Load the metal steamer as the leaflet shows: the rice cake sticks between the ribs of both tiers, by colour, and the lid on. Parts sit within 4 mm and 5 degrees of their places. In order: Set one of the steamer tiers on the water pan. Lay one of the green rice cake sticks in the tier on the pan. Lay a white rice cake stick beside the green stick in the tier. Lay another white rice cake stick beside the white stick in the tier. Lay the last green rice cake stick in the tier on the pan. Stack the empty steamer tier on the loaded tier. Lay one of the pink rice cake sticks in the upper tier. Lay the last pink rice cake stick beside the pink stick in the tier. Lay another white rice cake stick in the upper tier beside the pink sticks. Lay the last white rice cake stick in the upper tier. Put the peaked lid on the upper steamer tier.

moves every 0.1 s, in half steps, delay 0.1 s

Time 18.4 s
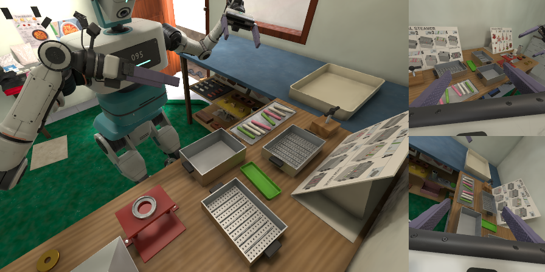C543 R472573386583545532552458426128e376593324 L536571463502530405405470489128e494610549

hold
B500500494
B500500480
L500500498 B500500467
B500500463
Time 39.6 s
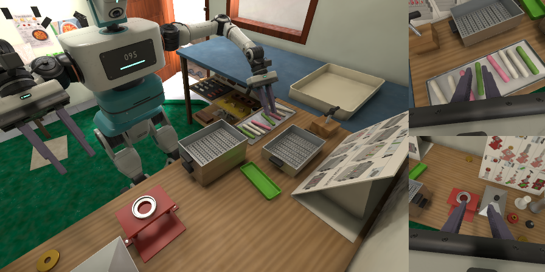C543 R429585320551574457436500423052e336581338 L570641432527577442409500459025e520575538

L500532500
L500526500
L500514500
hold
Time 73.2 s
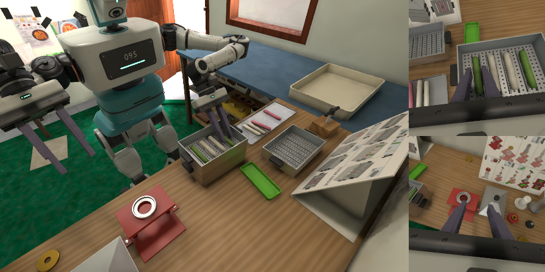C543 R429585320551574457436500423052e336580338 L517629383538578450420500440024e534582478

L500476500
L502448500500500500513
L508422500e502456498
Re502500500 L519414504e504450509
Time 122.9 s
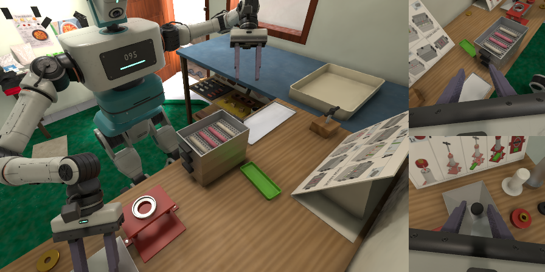C543 R439637275512577437402500482044e360602335 L536590420495571429400500508060e522572534

R500500500500500500467
hold
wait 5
R500476500
R498450498
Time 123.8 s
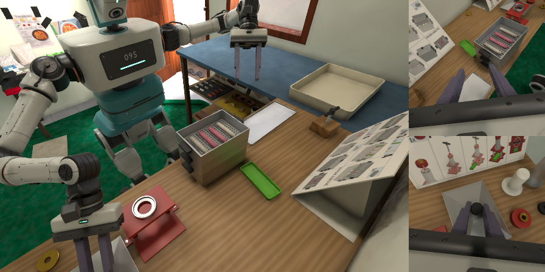C543 R439636275511577437402500482029e360601335 L536590420495571429400501508060e522572534

R497422496
R497406496500500500500
R498398498
R501398504500498500500
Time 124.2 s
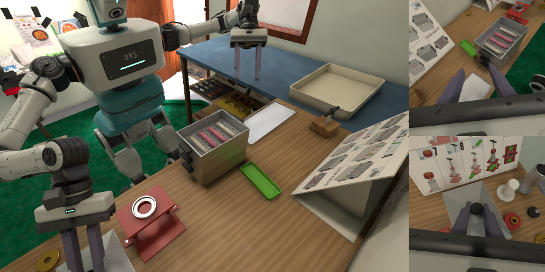C543 R438619274511577437402500482029e363594332 L536590420495571429400501508060e522572534

R515410526500488500500e510452488
R530426549498476500500e498454490
R537448566498468500500e501478496
R545468575500466500500e506496499
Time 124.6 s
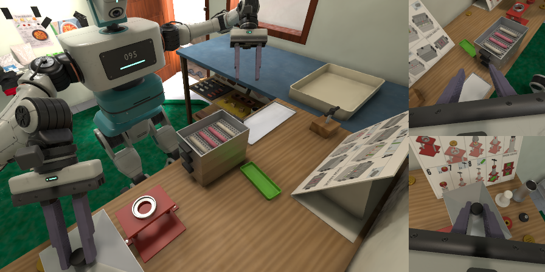C543 R442600282519577439405500470029e365586330 L536590420495571429400500508060e522571534

R548474578502466498500e508496498
R546474581502464500500
R546474581500464500500
R546476579500464500500
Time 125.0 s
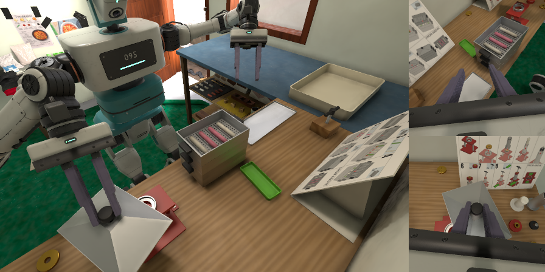C543 R452595299535577447416500445029e368585330 L536590420495571429400500508060e522572534

R544478579500464500500
R544480579500464498500
R544484581500464498500
R542490581502466500500
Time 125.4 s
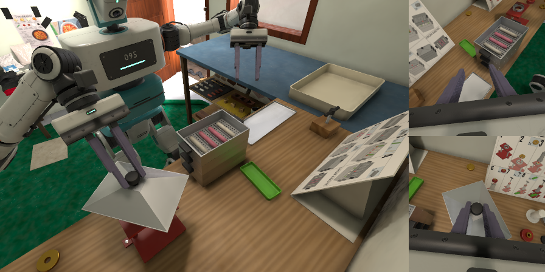C543 R463590317549576458435500424029e373584330 L536590420495571429400500508060e522572534

R542494580502466500500
R540496580500464500500
R540498580500464500500
R540500580500464500500
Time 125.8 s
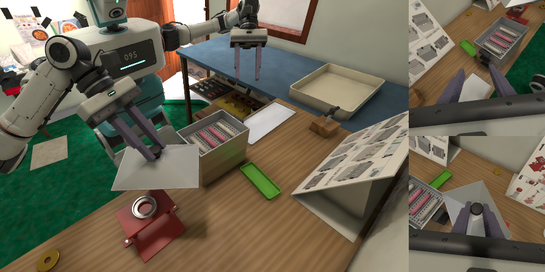C543 R472589335558577473458500409029e380585330 L536590420495571429400501508060e522572534

R540500580500464498500
R538498580500464498500
R536500583502464500500
R538500580502466500500
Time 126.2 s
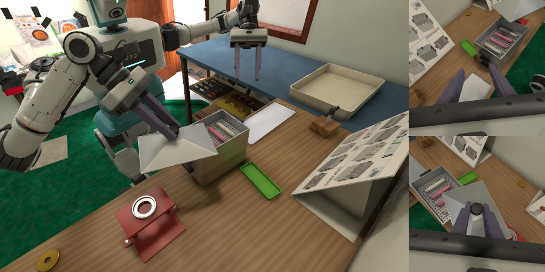C543 R481589353563577490484500401029e389586332 L536590420495571429400501508060e522572534

R537500576500468500500
R532502571500470500500
R522508551500478498500
R512514528500486498500
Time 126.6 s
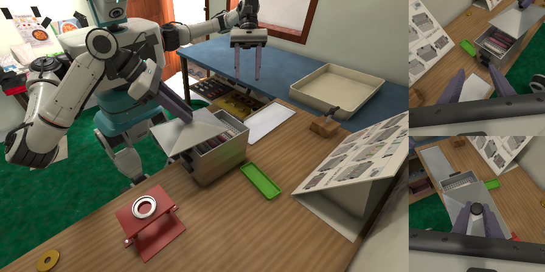C543 R488590369564577505508500400029e397586334 L536590420495571429400501508060e522572534

R505510513
hold
hold
hold
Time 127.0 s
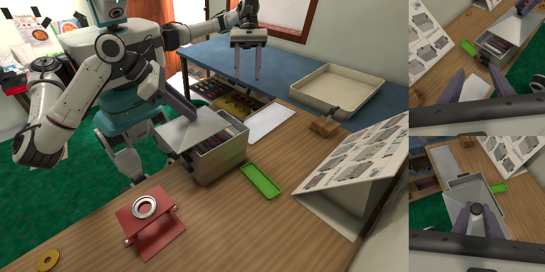C543 R489592372564577508512500401029e397587335 L536590420495571429400500508060e522572534

R517502503
R536504507
R545506510
R545506512
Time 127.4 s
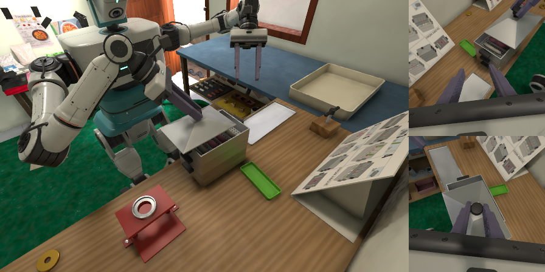C543 R496593373564577508512500401029e402587336 L536590420495571429400500508060e522572534

R543506512
R541506510
R530512506
R515520503
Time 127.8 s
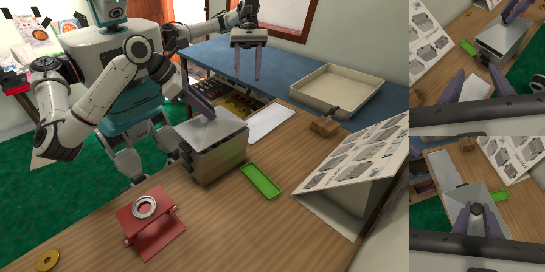C543 R504595375564577508512500401029e408587339 L536590420495571429400501508060e522571534

R504520501
R500516500
R498510500
hold
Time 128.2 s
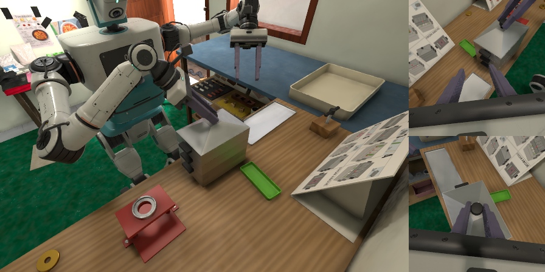C543 R505599375564576508512500401029e407589339 L536590420495571429400500508060e522571534

hold
R500502500500500500531
hold
hold
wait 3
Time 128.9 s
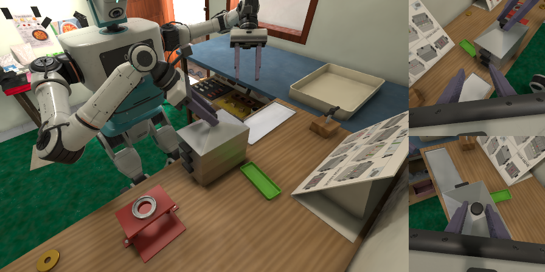C543 R505599375564576508512500401060e407589339 L536590420495571429400500508060e522572534

R498486500
R498462500
R479444498
R446438494e483478487
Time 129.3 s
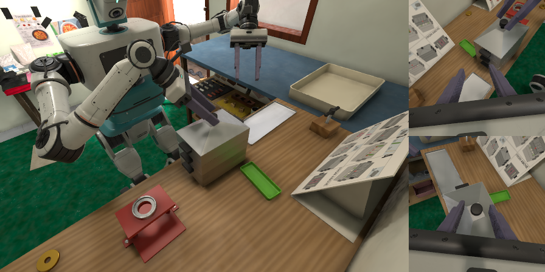C543 R504594375564576508512500401060e408585339 L536590420495571429400500508060e522571534

R417442492
R405450492
R405456492
R407458492500500502500e432460472
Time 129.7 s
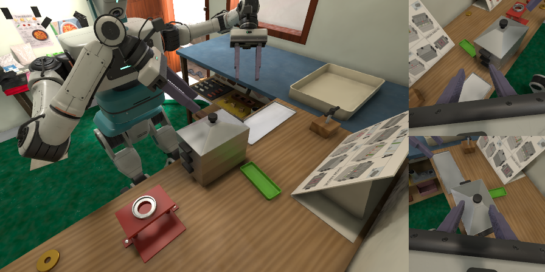C543 R486581374565576508512500401060e398581334 L536590420495571429400500508060e522571534

R419464493e437458478
R440474495e455476486
R465486497e468482492
hold
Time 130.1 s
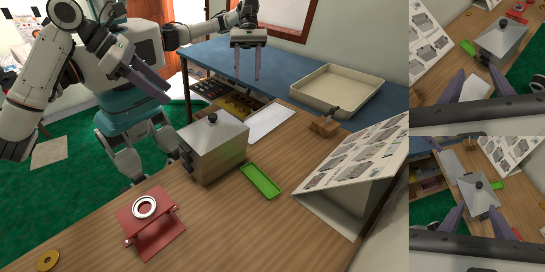C543 R471574372564576507511500401060e387574330 L536590420495571429400500508060e522571534

hold
hold
R500500500
hold
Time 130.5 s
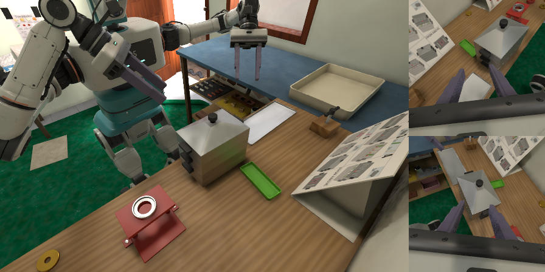C543 R470574372564576508512500401060e386574330 L536590420495571429400500508060e522571534

hold
hold
hold
hold
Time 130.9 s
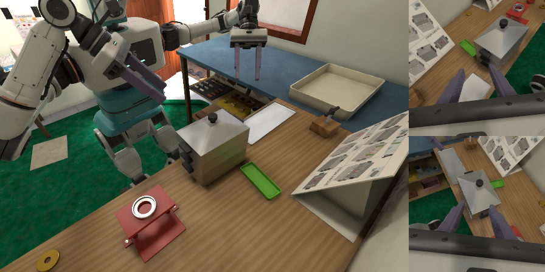C543 R470574372564577508512500401060e386574330 L536590420495571429400500508060e522571534

hold
hold
hold
hold
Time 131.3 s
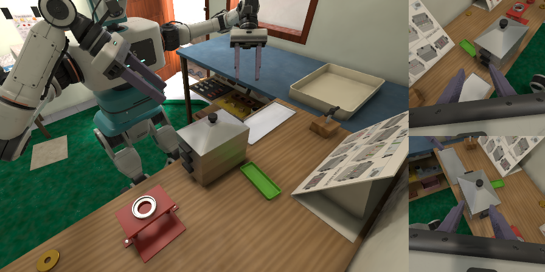C543 R470574372564577508512500401060e386574330 L536590420495571429400501508060e522571534

done
